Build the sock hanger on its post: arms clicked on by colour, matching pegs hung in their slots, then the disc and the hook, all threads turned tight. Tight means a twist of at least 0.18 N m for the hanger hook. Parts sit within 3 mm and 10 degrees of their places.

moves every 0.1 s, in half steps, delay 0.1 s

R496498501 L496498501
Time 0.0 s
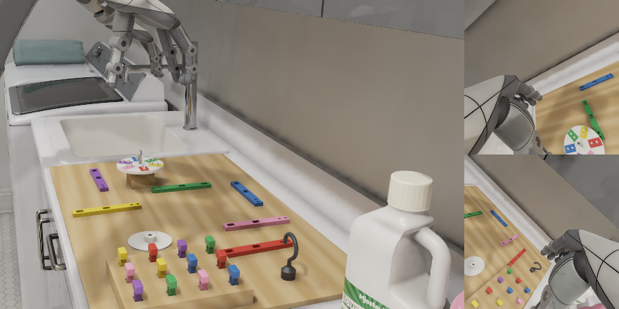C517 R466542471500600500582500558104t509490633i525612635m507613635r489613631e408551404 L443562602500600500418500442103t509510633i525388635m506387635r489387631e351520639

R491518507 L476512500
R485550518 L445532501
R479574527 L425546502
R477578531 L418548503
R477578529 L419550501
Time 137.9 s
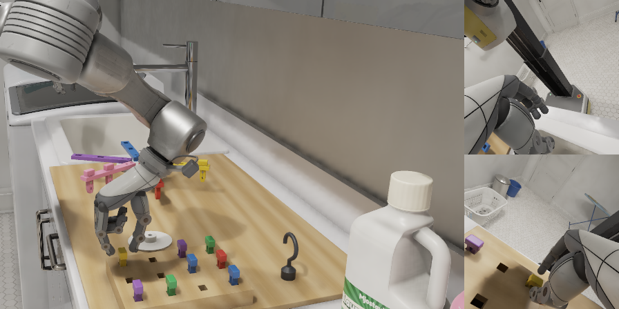C517 R454620482500600500406500467012t515530634i516569635m507547580r489543571e440523431 L375592696500600500538500592038t514477634i526423636m507423636r489457571e315504696

Rt501505500i501494500
Rt501505500i501495500
Rt501505500i500495500
R498500498t500502499i500497499
Rt500506498i501493497m500500498r500500499
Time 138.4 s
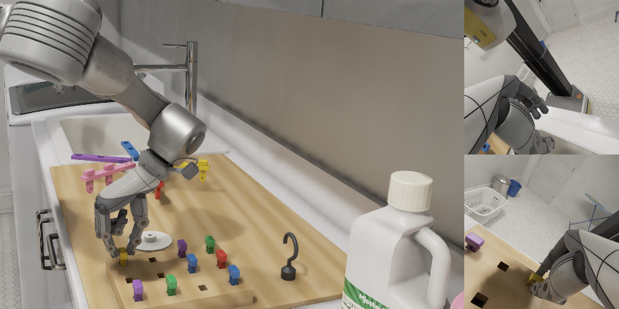C517 R454620482500600500406500467003t516536635i517563636m507547580r489543571e440523432 L375592696500600500538500592038t514477634i526423636m507423636r489457571e315504696

R498498498t501511496i502489495m500500496r500500497
R498486498t501512496i502489496
R498472500t501512497m500500497r500500497
R499448508500508498500t501511497m500500497r500500497
R501432524500520500500t501511497m500500497r500500497
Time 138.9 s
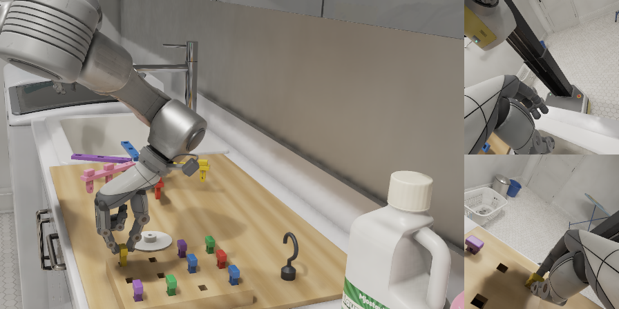C517 R454618482500600500406500467001t516537634i517561635m507547576r489543568e440521431 L375592696500600500538500592038t514477634i526423636m507423636r489457571e315504696

R508438565500538500500t501511496m500500497r500500497e516480520
R515456605500554500500t501511496m500500497r500501497e535492543
R520470628502562500500t501511496m500500497r500501497
R522478634502564502500t501511497m500500497r500501497
R518478633502564502500t501510497m500500497r500501498
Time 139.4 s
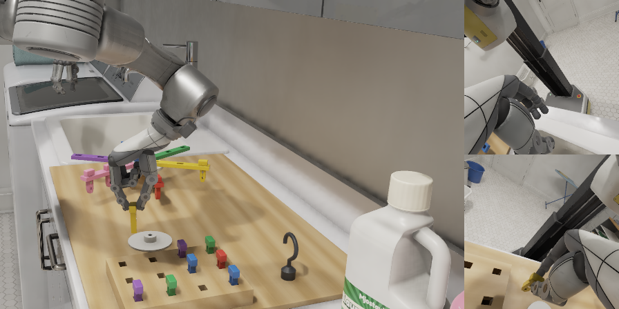C517 R457604502501600500400501503001t516537634i518562635m507548571r489544563e444517437 L375592696500600500538500592038t514477634i526423636m507423636r489457571e314505696

R516480631502564500500t501510497m500501497r500501499
R516478631504564499500t501511497r500502499e532504550
R518480631504564499500t501511497e531500554
R520480631504564499500t501511497e531500558
R518482631504564500500t501511497e530496564
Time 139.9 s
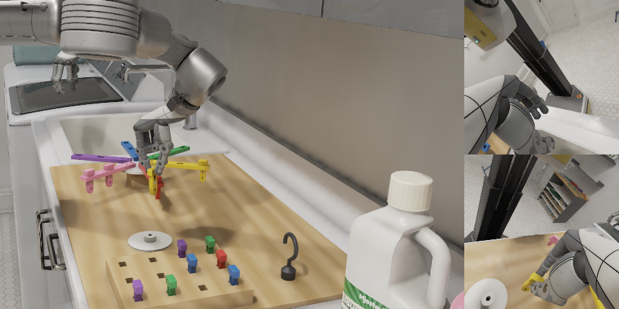C517 R462599537500600499418501558002t516537634i518562635m507549568r489547560e453519451 L375592696500600500538500592038t514477634i526423636m507423636r489457571e314504696

R518478633504564499500t501511497
R518478631502564498500t501511497
R518478631502564498500t501511497
R518480631504564499500t501511497e522470596
R518486631504564497500t501511496e519476605
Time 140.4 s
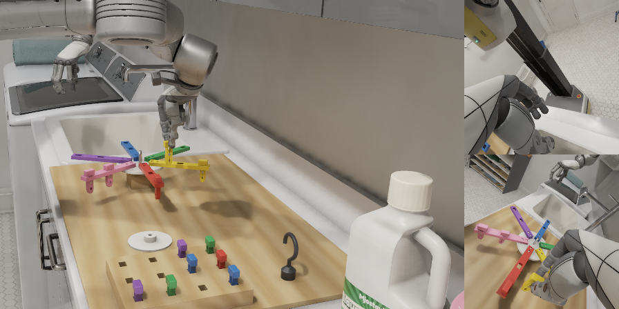C517 R468594572500600498464501593002t516537634i518562635m507549568r489547560e461515470 L375592696500600500538500592038t514477634i526423636m507423636r489457571e314504696

R517494625504562497500t501511496e516500599
R510516594504552499500t500511496
R507532559504538499500t500510497
R503528525504522497500t500510497
Rt500511497
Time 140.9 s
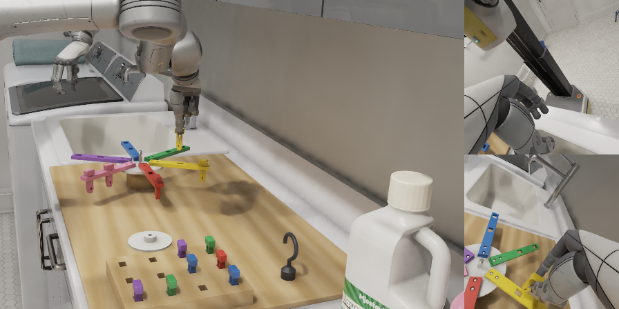C517 R471595601499600499512501599002t516537634i518562635m507549568r489547560e464516491 L375592697500600500538500592038t514477634i526423636m507423636r489457571e314504696

R499502496t500511497
Rt500511497
R498500498t500511497
R497508490500502500500t500511497
R498518482502504500500t500511497
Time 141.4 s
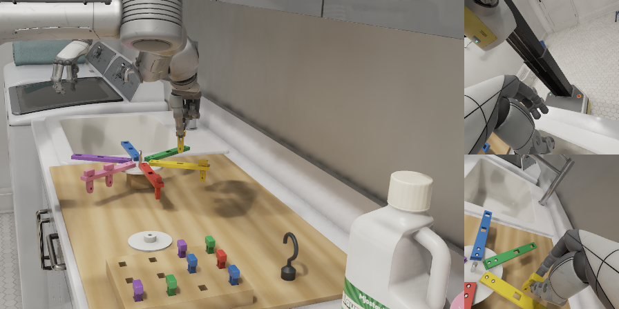C517 R472597601501600501516499599002t516537634i518562635m507549568r489547560e465520491 L375592696500600500538500592038t514477634i526423636m507423636r489457571e314504696

R498522484t500511497
R499520490t500511496
R499512496t500511496
Rt500511496
R498502498t500511497
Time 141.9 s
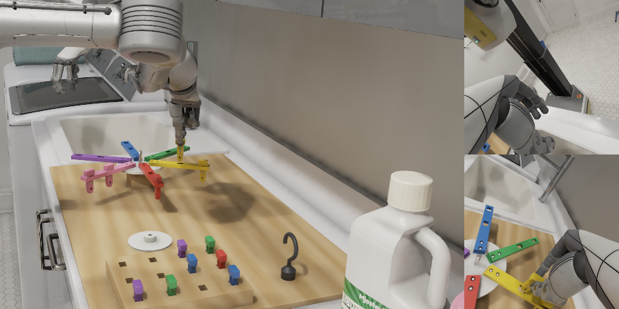C517 R472602599500600502517498598002t516537634i518562635m507549568r489547560e465524489 L375592696500600500538500592038t514477634i526423636m507423636r489457571e314504696

R498502498t500511497
R499504496t500511497
R499508496t500511497
R498510498t500511497
R498510498t500511497
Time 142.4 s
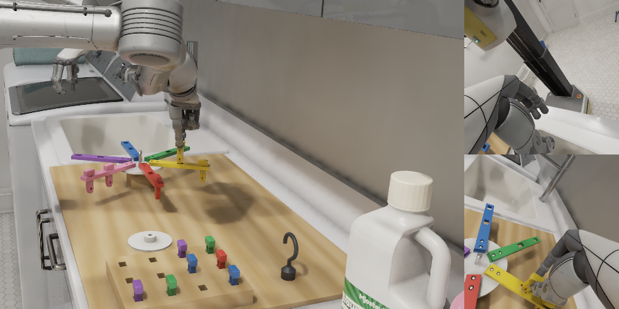C517 R472604599500600502517498598002t516537634i518562635m507549568r489547560e465526489 L375592696500600500538500592038t514477634i526423636m507423636r489457571e314504696

R498506498t500511497
Rt500511496
Rt500511496
Rt500511496
Rt500511497
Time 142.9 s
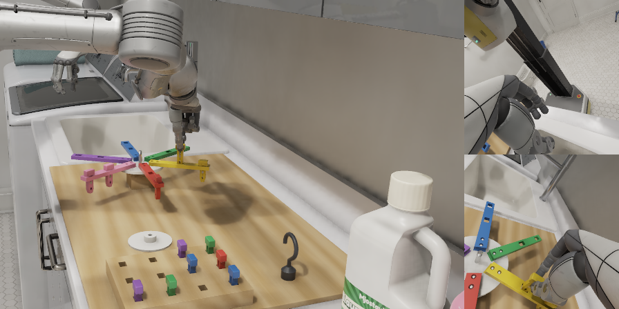C517 R472605599501600502517498598002t516537634i518562635m507549568r489547560e465527489 L375592696500600500538500592038t514477634i526423636m507423636r489457571e314504696

Rt500511497
Rt500511497
R499498496t500511497
Rt500511497
Rt500511497
Rt500511497
Rt500511496
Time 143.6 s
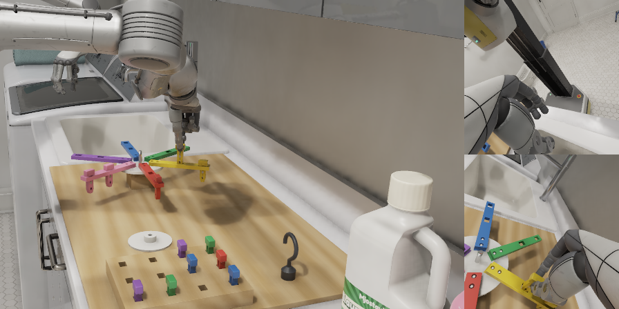C517 R472605599500600502517498598002t516537634i518562635m507549568r489547560e465527489 L375592696500600500538500592038t514477634i526423636m507423636r489457571e314504696

R498512498t500511496
R498540498t500511496
R498550498500502500500t500511497
R500534498t500511497
R500514498500500500500t500511497
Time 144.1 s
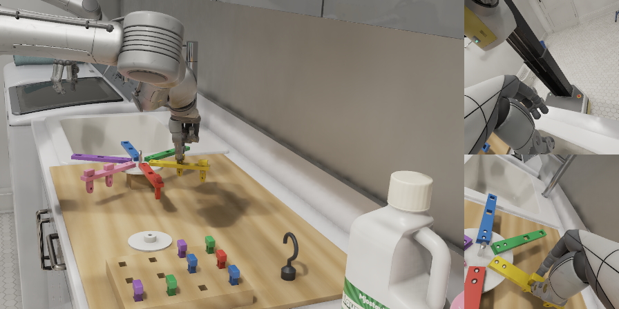C517 R472613599500600501518499598002t516537634i518562635m507549568r489547560e465532490 L375592696500600500538500592038t514477634i526423636m507423636r489457571e314504696

Rt500511497
Rt500511497
Rt500511497
R499498496t500511497
R499500496t500505498i501494498
Rt500500499i500499500
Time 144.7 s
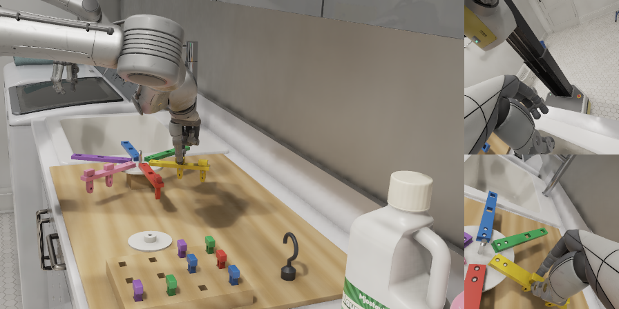C517 R472614599500600501518499598002t516537634i518562635m507549568r489547560e464534490 L375592696500600500538500592038t514477634i526423636m507423636r489457571e314504696

R498500498t500499500i500501500
hold
Rt500499500i500501500
Ri500501500
R499480494500502500500t499496500i499506500m500500501r500500501
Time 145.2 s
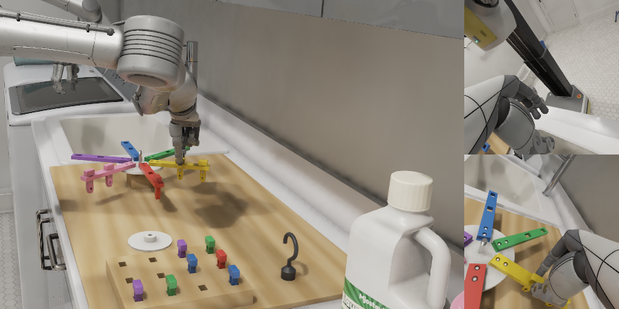C517 R472614599500600501518499598005t516535634i518563635m507549568r489547560e464534490 L375592696500600500538500592038t514477634i526423636m507423636r489457571e314504696

R500448488500506500500t499493500i499509500m500500502r500498505e502460496
R507434461500514500500t499492500i499510500m500498507r500499505
R517448415500522500500t499495500m500499505r500499506
R523474380500530500500m500499507r500499505
R527494366500532500500m500500506r500498505
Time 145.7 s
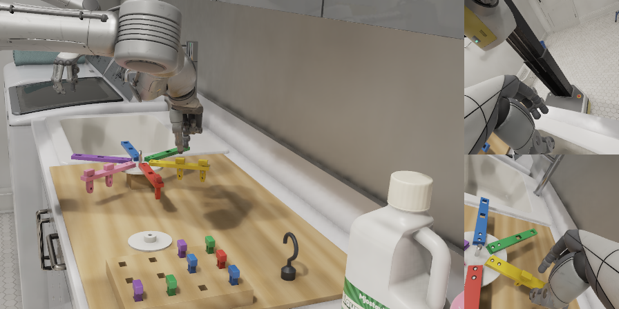C517 R474604591501600501527499596018t515527634i516574635m507547573r489545566e464527480 L375592697500600500538500592038t514477634i526423636m507423636r489457571e314504696

R529506365500532502500e467496391
R529512369500530502500r500499502
R528512371498530502500m499500501
R529512369498532500500
R529510369500532500500m500500501
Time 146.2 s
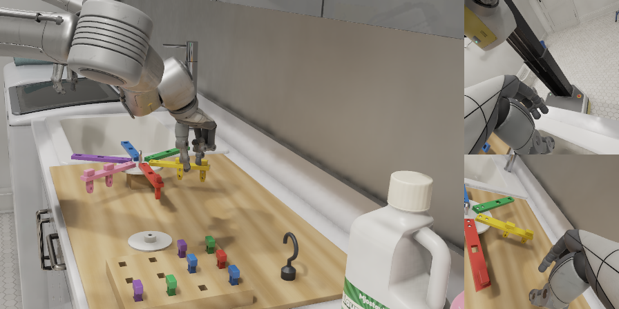C517 R482604556500600501554499584019t515526634i516575636m507547579r489543571e454527450 L375592696500600500538500592038t514477634i526423636m507423636r489457571e314504696

R527512368500530500500e445482423
R529510367498530500500
R529510369498530500500
R529512369500532502500
R528510371500532500500
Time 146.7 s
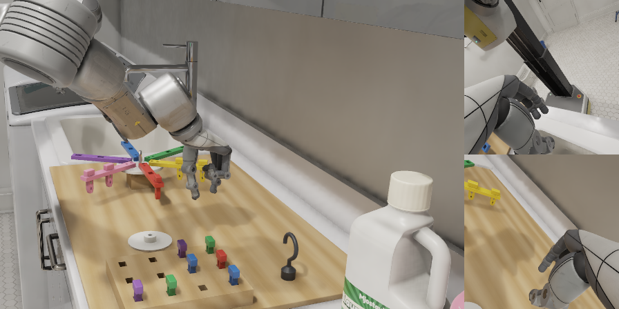C517 R489607521501600501575499566019t515526634i517575636m507547580r489543571e438522429 L375592696500600500538500592038t514477634i526423636m507423636r489457571e315504696

R526510370498532500500
R526512372498530500500
R524518388500526500500
R516528417500522500500
R510526453498516500500
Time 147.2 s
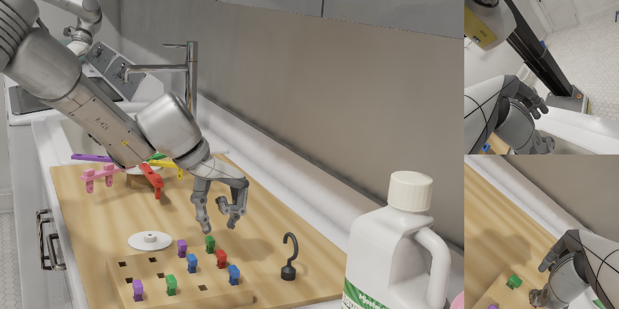C517 R497611488500600501591500542019t515526634i517575636m507547580r489543571e424517418 L375592696500600500538500592038t514477634i526423636m507423636r489457571e315504696

R502514482
hold
hold
hold
hold
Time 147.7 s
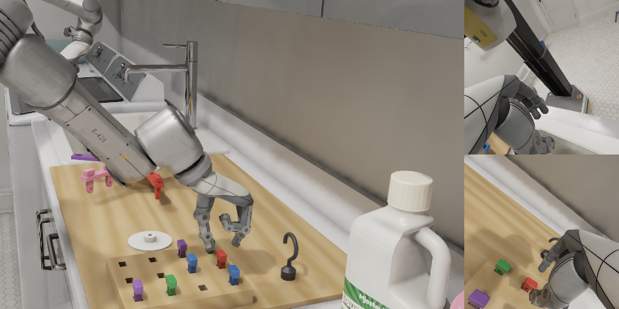C517 R498615482500600500593500536019t515526634i517575636m507547580r489543571e423518417 L375592696500600500538500592038t514477634i526423636m507423636r489457571e315504696

R498498500
R498498502
hold
R498498502
hold
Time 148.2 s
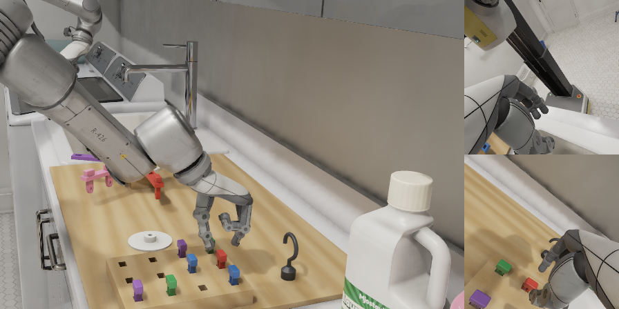C517 R498615483500600500593500536019t515526634i517575636m507547580r489543571e423518417 L375592696500600500538500592038t514477634i526423636m507423636r489457571e315504696

hold
R498512498t500502500i499498500
R498524498t501505500i500495500e513510508
R496526498i500495500e513510508
R498518498t501504500i501494500e506514503
R496512498t500504500i500494500e502514500
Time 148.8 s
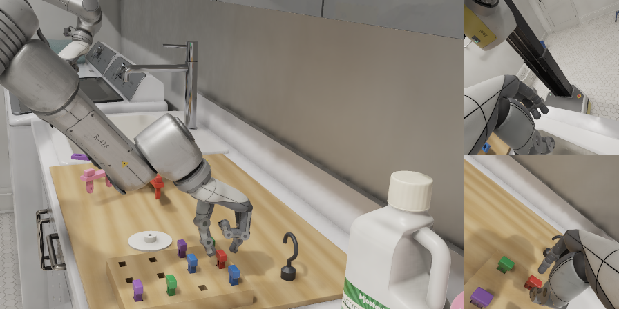C517 R498618483500600500593500536013t515530634i516571636m507547580r489543571e425520418 L375592696500600500538500592038t514477634i526423636m507423636r489457571e315504696

R496504500i500494500e502506500
Rt500504500i500494500
Rt501504500i501494500
Rt501504500i501494500
Rt500501500i500497499
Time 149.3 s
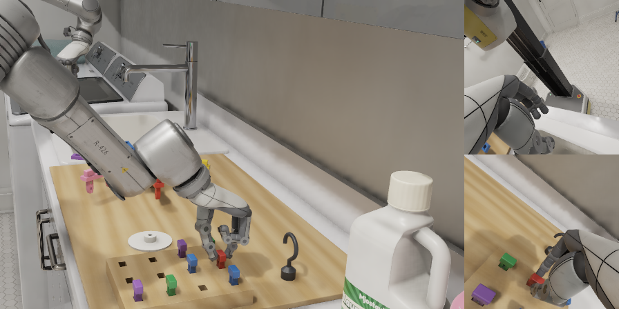C517 R498620482500600500593500536004t516535634i517563636m507547580r489543571e425521418 L375592696500600500538500592038t514477634i526423636m507423636r489457571e314505696

Rt500505498i501494497m500500499r500500499
R498498500t501510497i502490496m500500496r500500497
R498488500t501512496i502489496
R498474500t501511497m500500497r500500497
R498454500t501511497m500500497r500500497
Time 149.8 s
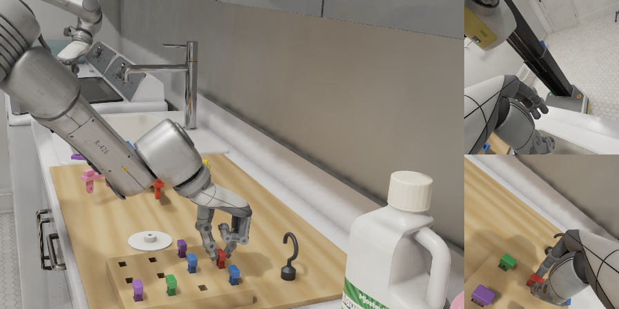C517 R498620482500600500593500536002t516536634i518561635m507547577r489543569e425521418 L375592696500600500538500592038t514477634i526423636m507423636r489457571e315505696

R496436503t501511497m500500497r500500497
R484420528t501511497m500500497r500500497
R470416559t501511497m500500497r500501497
R461438588
R455466605t501511497m500500497r500501497
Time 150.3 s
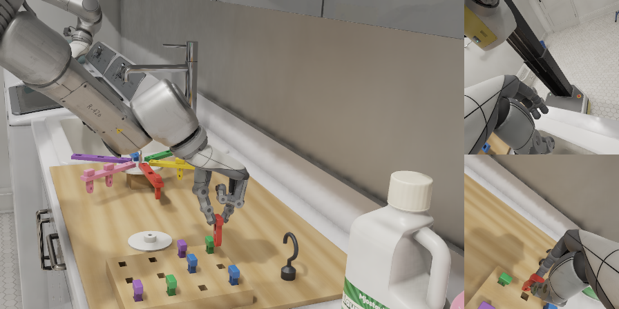C517 R495603489500600500593500536002t516536634i518561635m507547573r489544564e422512417 L375592696500600500538500592038t514477634i526423636m507423636r489457571e314505696

R452484613e556526537
R452492613t501511497m500501497r500501498
R452492613
R450492613
R450490613502498500500t501511497r499502499e571540573
